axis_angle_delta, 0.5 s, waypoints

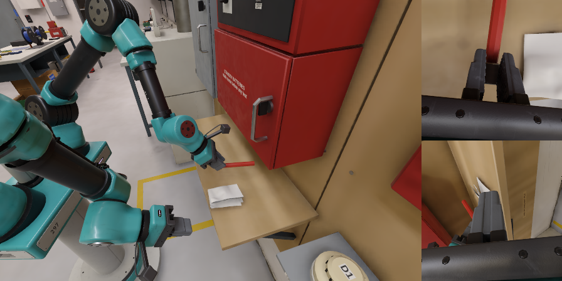R 585 -208 57, 82 24 -53, -51 -15 -85, 0. L 676 15 65, 57 7 -82, 5 -100 -5, 17. Camera 687 -466 532, -5 79 -61, 100 1 -7

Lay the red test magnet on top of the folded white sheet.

right position: 0.0 0.0 0.0
left position: -0.7 -10.2 0.3; rotation: -0.34 0.02 0.94 7.3; gripper: 0.0
